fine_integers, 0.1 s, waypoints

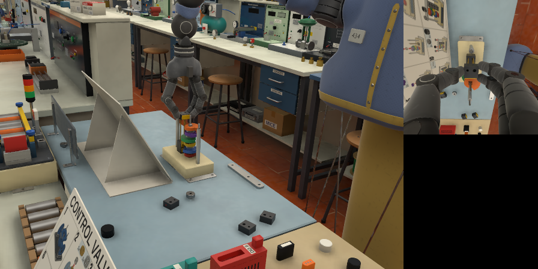R 667 -248 177, -1 0 -100, -100 4 1, 26, tips 0 -24 176, 15 24 178, -15 25 178. Base. Camera 1208 800 567, -47 -80 -37, -87 49 3
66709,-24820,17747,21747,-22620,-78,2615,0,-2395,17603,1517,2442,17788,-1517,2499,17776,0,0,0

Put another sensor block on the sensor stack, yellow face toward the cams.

66748,-24844,16803,21760,-22626,-72,1255,0,-650,16941,1517,927,17306,-1517,1083,17303,2,3,7
